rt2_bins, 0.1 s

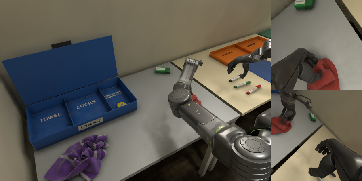R 477 -307 153, 0 0 -100, 98 21 0, 60, tips 15 9 124, 21 84 125, 4 84 125, -13 85 121, -28 86 109. L 581 -54 22, -46 -11 -88, -86 -20 47, 17, tips 15 -27 125, 21 -61 126, 4 -58 126, -12 -64 121, -28 -61 109. Base. Camera -42 607 777, 69 -35 -64, -47 -88 -3

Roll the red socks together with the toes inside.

0 128 128 128 128 128 128 97 128 128 128 128 128 128 128 128 128 128 128 128 128 128 128 127 128 128 128 128 128 255 128 127 128 128 130 128 128 130 128 128 129 128 128 129 128 128 128 128
